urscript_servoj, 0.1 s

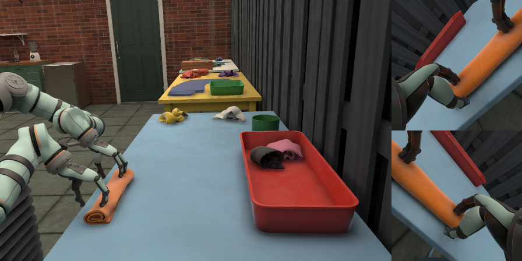R joints 57 37 -50 128 69 -132 122, 469 -77 34, 7 0 -100, 100 0 7, 40, tips 13 13 104, 18 66 105, 4 66 105. L joints 56 39 -49 129 69 -131 120, 468 87 34, 7 0 -100, -100 0 -7, 40, tips 12 -13 104, 18 -66 105, 4 -66 105. Torso joints 166. Base. Camera 780 -773 425, -6 96 -29, 100 5 -4
servoj([0.9953, 0.6470, -0.8649, 2.2395, 1.2128, -2.3120, 2.1248]) # right
rq_move(128) # right
set_thumb([0.013, 0.013, 0.104]) # right
set_index([0.018, 0.066, 0.105]) # right
set_middle([0.004, 0.066, 0.105]) # right
servoj([0.9821, 0.6810, -0.8574, 2.2596, 1.1994, -2.2826, 2.0975]) # left
rq_move(127) # left
set_thumb([0.012, -0.013, 0.104]) # left
set_index([0.018, -0.066, 0.105]) # left
set_middle([0.004, -0.066, 0.105]) # left
set_torso([0.166])
set_base([0.000, 0.000, 0.0000])

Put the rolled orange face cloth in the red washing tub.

servoj([0.9750, 0.6470, -0.8843, 2.2319, 1.1580, -2.2751, 2.1021]) # right
set_index([0.018, 0.065, 0.105]) # right
servoj([0.9608, 0.6820, -0.8737, 2.2534, 1.1513, -2.2474, 2.0776]) # left
set_thumb([0.013, -0.013, 0.104]) # left
set_middle([0.004, -0.065, 0.105]) # left
